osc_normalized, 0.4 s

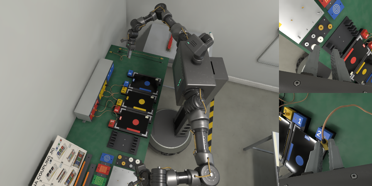R 479 -403 177, 15 51 -85, 39 -82 -42, 12. L 408 587 284, 35 -33 -88, 23 -88 42, 22. Base. Camera 439 757 1475, -4 -51 -86, -100 0 5

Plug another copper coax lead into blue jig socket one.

[0.168, 0.528, -0.137, 0.055, -0.689, 0.203, 1.00, 0.000, 0.000, 0.000, 0.000, 0.000, 0.000, 0.60, 0.000, 0.000, 0.000]
